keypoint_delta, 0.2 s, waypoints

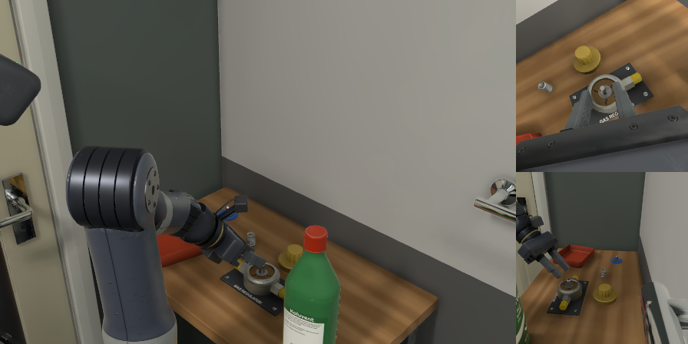R -5 718 951, 61 70 37, 52 0 -86, 34. Camera 809, 0 48 88, 100 -1 0

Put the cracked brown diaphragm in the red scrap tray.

R504509503504500495497500505
